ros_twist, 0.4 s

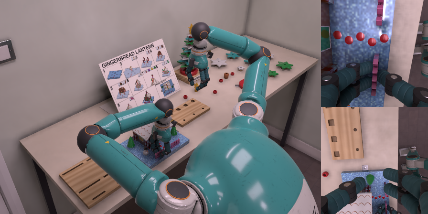R 371 -327 249, 0 0 -100, -99 17 0, 23, tips 0 -21 145, 12 19 146, -12 20 147. L 377 -81 39, 8 -1 -100, -98 15 -8, 2, tips 0 11 145, 12 -9 147, -12 -9 147. Base. Camera -187 671 937, 49 -65 -58, -80 -60 0

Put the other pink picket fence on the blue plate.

right_twist: {linear: {x: 0.000, y: 0.000, z: 0.000}, angular: {x: 0.00, y: 0.00, z: 0.00}}
right_gripper: {position: 0.023}
right_thumb: {thumb_x: 0.000, thumb_y: 0.000, thumb_z: 0.000}
right_index: {index_x: 0.000, index_y: 0.000, index_z: 0.000}
right_middle: {middle_x: 0.000, middle_y: 0.000, middle_z: 0.000}
left_twist: {linear: {x: 0.000, y: 0.000, z: 0.000}, angular: {x: 0.00, y: 0.00, z: 0.00}}
left_gripper: {position: 0.011}
left_thumb: {thumb_x: 0.000, thumb_y: 0.012, thumb_z: 0.000}
left_index: {index_x: 0.000, index_y: -0.014, index_z: 0.001}
left_middle: {middle_x: 0.000, middle_y: -0.014, middle_z: 0.001}
cmd_vel: {linear: {x: 0.000, y: 0.000}, angular: {z: 0.000}}
